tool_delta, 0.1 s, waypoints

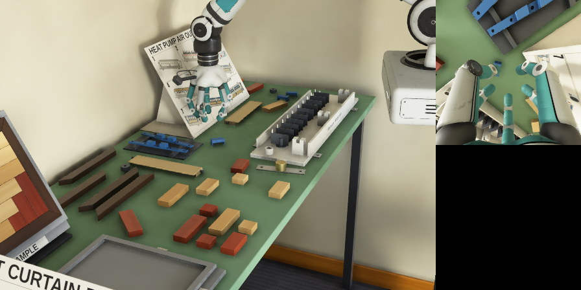R -38 601 1626, 1 100 0, 43 -1 90, 54, tips 0 -35 147, 33 -11 146, 20 28 146, -21 28 147, -33 -11 146. Base. Camera 688, -1 40 92, 100 3 0

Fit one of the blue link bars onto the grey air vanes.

R569396502500501501501t500500501i500500500m500500501r500499500l500500500 B500500500
